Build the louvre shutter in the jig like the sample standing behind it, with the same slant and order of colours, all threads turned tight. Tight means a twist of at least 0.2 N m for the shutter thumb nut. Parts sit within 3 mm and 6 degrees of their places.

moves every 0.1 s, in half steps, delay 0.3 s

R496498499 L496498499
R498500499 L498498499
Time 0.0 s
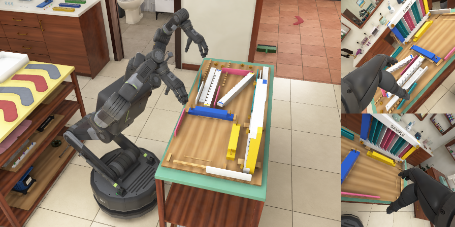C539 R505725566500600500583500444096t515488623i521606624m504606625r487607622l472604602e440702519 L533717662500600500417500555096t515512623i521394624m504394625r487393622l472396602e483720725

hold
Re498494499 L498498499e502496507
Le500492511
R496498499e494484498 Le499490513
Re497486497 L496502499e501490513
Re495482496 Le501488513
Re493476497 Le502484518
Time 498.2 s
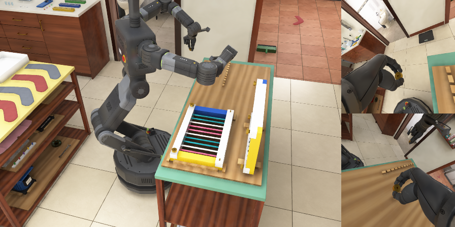C539 R569761675500600500466500594018t516532624i524565625m506565624r490543556l478542551e543705586 L534761763500600500523500403016t516469624i523439624m506435625r490457556l478459551e487687790

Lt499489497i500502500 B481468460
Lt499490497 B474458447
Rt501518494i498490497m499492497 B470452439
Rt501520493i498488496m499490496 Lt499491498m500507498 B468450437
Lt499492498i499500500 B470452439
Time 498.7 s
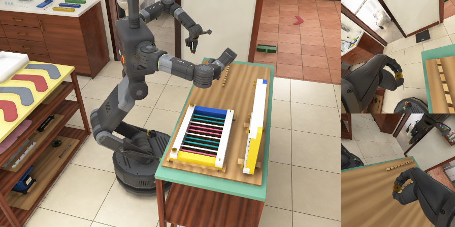C539 R567760661500600499472501596018t516532623i524565625m506565624r490543556l478542551e535704572 L538761751500600499517499401016t516469624i523439624m506435625r490457556l478459551e493687779

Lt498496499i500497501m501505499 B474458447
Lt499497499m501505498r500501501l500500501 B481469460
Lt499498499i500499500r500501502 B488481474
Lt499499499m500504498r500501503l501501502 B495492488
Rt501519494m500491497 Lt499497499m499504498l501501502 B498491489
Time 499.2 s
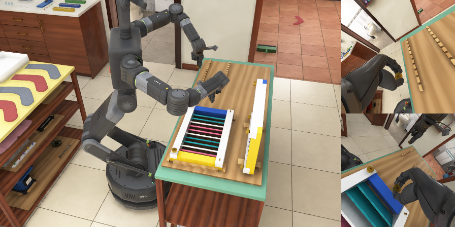C539 R553760603500600500494500600018t516532623i523565625m505564624r490543556l478542551e504705527 L544760698500600501495501400017t515469624i523439625m506434626r490457556l478459551e507687737

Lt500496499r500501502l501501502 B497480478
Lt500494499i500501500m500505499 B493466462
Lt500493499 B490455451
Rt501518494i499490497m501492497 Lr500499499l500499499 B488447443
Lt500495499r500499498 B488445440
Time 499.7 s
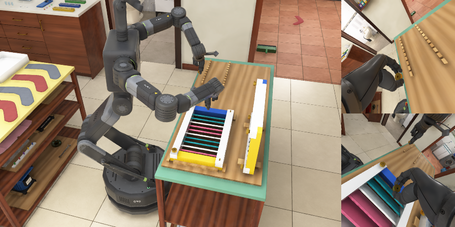C539 R548760589500600499501501600018t516532623i523565625m505564624r490543556l478542551e492705513 L546761684500600499488499401019t514471624i523438625m506435625r490458559l479460553e511687723

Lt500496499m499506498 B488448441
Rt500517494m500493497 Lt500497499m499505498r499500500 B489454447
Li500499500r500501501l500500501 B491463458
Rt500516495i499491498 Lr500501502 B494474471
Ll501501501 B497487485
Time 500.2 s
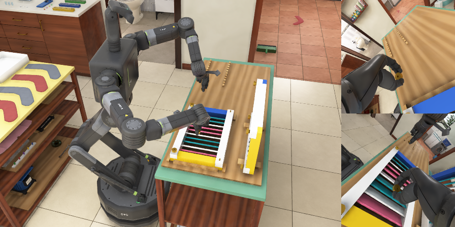C539 R528761537500600500522500598018t516532624i524565625m507564624r490543556l478542551e459705477 L546760630500600500467500406018t515470624i523439625m507435626r490458558l478459553e521687678

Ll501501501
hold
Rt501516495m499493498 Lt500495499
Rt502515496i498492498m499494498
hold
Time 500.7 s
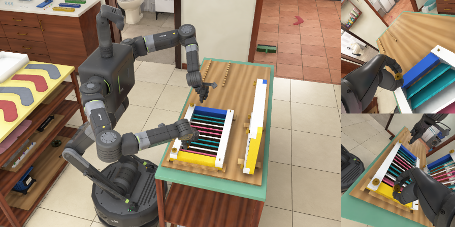C539 R516760517500600500531500595018t515531624i524564625m507565624r490543556l478542551e442705464 L543760608500600500459500409019t515471624i523438625m506435625r490459560l479460554e522687659

Rt502514496
Rt501512496i499492497m500494498
Rm500495498
Rt500511497i499493498
Rt501513496
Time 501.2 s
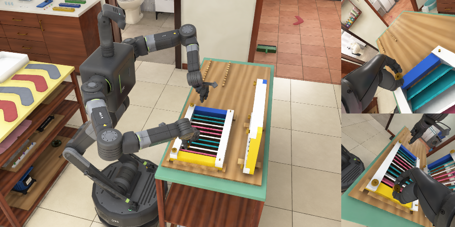C539 R517760517500600500531500595018t516532624i523565625m506565625r490543556l478542551e442705464 L543761609500600500459500409019t515471624i523438625m506435625r490459560l479460554e523687658

Rt501515495i498492498m500494498
R514500497 L509498499
R535502492i499491498m500493498 L527500495
R564506484i499490497 L552504488
R588508478 L570508484
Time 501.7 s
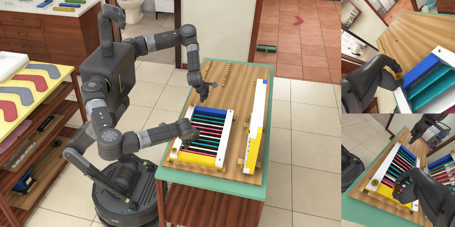C539 R517760518500600500531500595018t516531624i523565625m506564625r490543556l478542551e442705464 L543761609500600500459500409019t515471624i523438625m506435625r490459560l479460554e522687658

R604510473e582512550 L584510481
R611510472t500514496i499492498m500494498e594508563 L592510477t501494499i500501500m500505498
R604512473e592508573 L592508477t501493499i500502500m500506498r500499499l500499499
R593512475e589510581 L587508479t501492498i500502499r500499498l500499498
R571514482 L582506480499498497500t500492498r500499497
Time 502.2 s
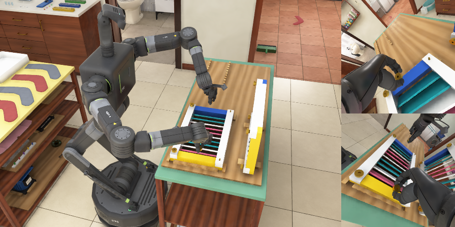C539 R534763513500600500531500595018t516531624i523564625m506564625r490543556l478542551e455707471 L557762605499600500459500409019t515471624i523438625m506435625r490459560l479460554e523689653

R540524490499500497500t501512497 L573512483t499493498l500499498
R515522495i499493498m500495498 L554516486t499494498
R501512498t501511497 L528522494
Rt501511497i499494498 L510520497t499493498m500507497r500499499
Rt501510497m500496498 Lt499494499i500500501m500506498
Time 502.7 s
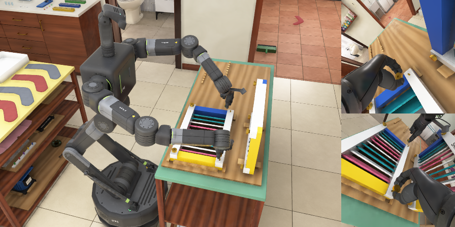C539 R555767507500600500531500595018t515531624i524564625m506564625r490543556l478542551e474710488 L579765600499600500460500408017t516469624i523440624m506435626r490458558l478459552e524695639

hold
Lt498495499
Rt501512497 Lt498497499i500499500m500504498r500501501l501501501
Rt501514496i499493498m500495498 Lr500501502l501501502
Lr500501503
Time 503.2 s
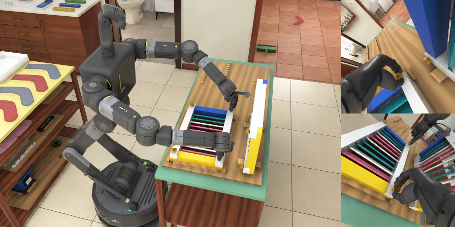C539 R555769507500600500531500595019t515531624i524564625m506564625r490543556l478542551e475711489 L583769599500600500460500409017t516470624i523440625m506435626r490457557l478458551e523699634

Lt500496499m500504499l500501502
Ri498493498
hold
hold
hold
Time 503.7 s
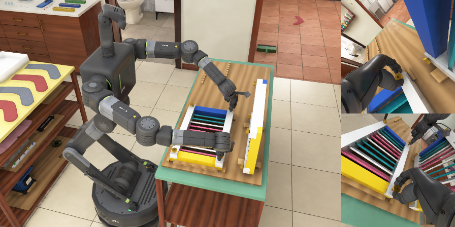C539 R555769507500600500531500595018t515531624i524564625m506564625r490543556l478542551e475711489 L583769599500600500460500409019t515471624i523439625m507435625r490458559l479459554e523699634

hold
hold
R496498500
hold
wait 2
R499500504 L497500503
